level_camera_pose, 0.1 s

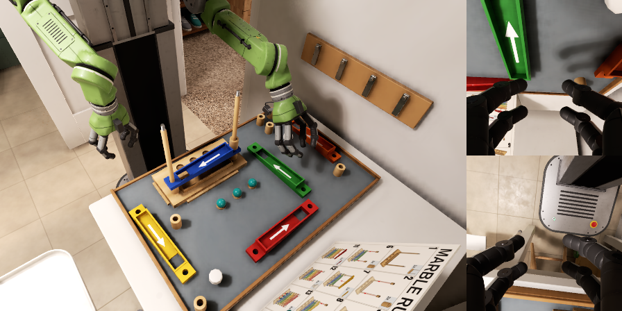R -295 629 555, -7 100 6, 67 0 74, 44, tips 18 -30 147, 18 30 147, -18 30 147, -18 -30 147. L 223 588 536, 42 77 -47, 74 0 67, 40, tips 18 28 147, 18 -28 147, -18 -28 146, -18 28 146. Base. Camera 1446, 4 76 65, 100 -6 0
R426657389493600506567500574044t500500500i500500500m500500500r500500500 L556647384542577453574500567040t500500500i500500500m500500500r500500500 B500500500

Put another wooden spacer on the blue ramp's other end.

L569646383546577456570499572040
